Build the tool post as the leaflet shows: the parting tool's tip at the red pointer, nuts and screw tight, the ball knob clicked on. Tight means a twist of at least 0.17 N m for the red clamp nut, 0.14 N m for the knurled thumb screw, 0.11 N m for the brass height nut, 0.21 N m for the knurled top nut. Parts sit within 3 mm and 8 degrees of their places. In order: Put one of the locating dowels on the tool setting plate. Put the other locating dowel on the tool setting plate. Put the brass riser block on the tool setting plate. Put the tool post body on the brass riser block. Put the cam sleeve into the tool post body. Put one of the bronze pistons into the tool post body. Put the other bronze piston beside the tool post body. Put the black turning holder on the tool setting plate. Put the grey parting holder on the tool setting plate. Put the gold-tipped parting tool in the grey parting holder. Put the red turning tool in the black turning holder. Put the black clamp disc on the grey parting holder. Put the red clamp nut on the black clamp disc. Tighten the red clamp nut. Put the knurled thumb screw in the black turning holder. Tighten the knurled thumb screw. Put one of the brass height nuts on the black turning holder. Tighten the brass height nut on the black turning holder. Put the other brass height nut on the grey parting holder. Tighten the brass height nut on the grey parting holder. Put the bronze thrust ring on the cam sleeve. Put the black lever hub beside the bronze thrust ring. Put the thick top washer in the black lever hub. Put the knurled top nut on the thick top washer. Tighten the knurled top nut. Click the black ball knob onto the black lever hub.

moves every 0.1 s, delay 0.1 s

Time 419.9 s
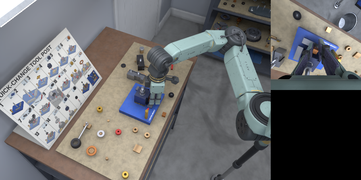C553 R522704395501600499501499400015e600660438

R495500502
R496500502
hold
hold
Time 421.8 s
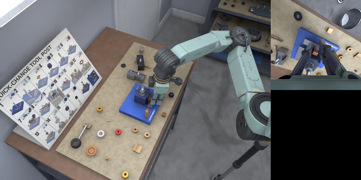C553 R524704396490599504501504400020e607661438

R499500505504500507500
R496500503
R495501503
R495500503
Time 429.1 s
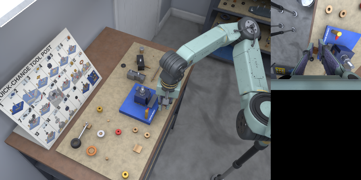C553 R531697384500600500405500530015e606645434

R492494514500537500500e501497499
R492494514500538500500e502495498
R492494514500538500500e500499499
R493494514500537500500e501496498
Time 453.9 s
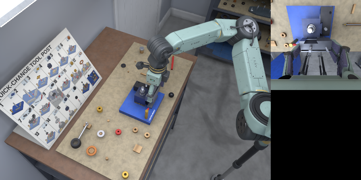C553 R522694398501600500545499590086e604643433

R500510500
R500515500
R500517500
R500515500
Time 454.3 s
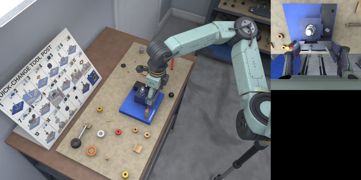C553 R521700398501600500545499590086e604645434

R501510500
R501504500
R500500500
hold
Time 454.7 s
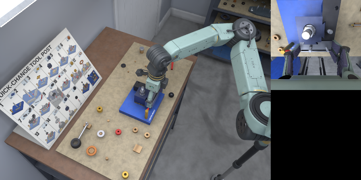C553 R522705398501600500545499590086e604648434

hold
R500500500500500500510
R500500500500500500506
hold
hold
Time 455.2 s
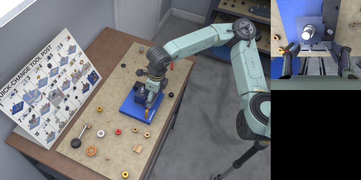C553 R521705398501600501545499589092e604647434

hold
hold
R500493500
R500483500
R500471500
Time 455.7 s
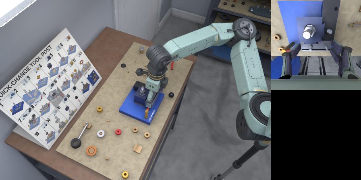C553 R521701398501600501545499589092e604646434

R500462500
R500458500
R500459500500501500500
R500465503500505500500
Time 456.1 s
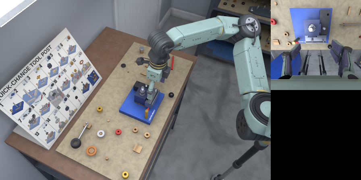C553 R521686398500600501545499589092e604640432

R501475508501510500460
R501491516501518500460e503501501
R501505522501526500460e503512506
R500517528501532500460e508508504
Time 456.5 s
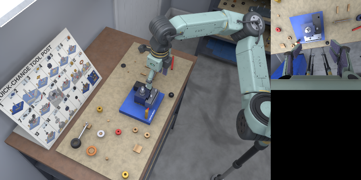C553 R522678403500600501562499578083e605636430

R501524531502536500460e513502501
R502526532502537501460e510512506
R502526532502537501460e507517508
R501527532502538501466e507511505
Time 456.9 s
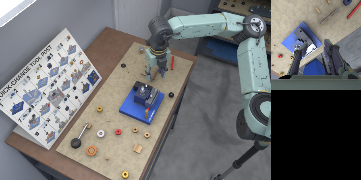C553 R523688416501600503594498534047e609641432

R501526531503537501500
R501526531503537501500
R501526531502536501500e503510504
R501525523502527501500e501521508
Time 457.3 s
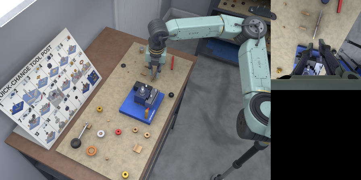C553 R523700430503600505597499478018e612644433

R501524515501518500500e501519507
R501518507501509500500
R500513502
R500508500
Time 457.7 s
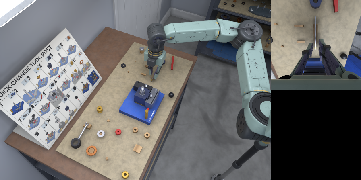C553 R524709436504600506589499455018e612650435

R500504500
R500501500500500500500
hold
hold
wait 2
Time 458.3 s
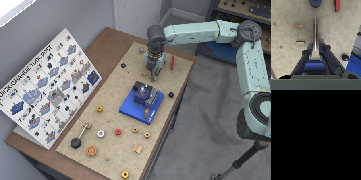C553 R524711436504600506590499455018e612651436

R500501500
R500503500
R500506500
R500508500
R500507500
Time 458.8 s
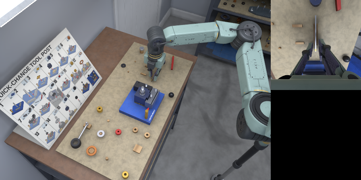C553 R524713436504600506590499455018e612652436

R500505500
hold
hold
R500500499500500500482
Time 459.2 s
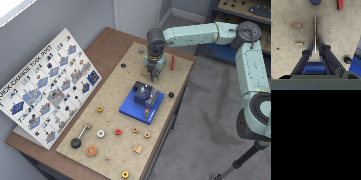C553 R524715436504600506590499455018e612653436

hold
hold
hold
hold
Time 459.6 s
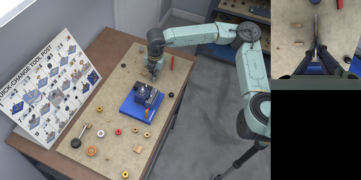C553 R524715436504600506590499455003e612653436

hold
hold
hold
hold
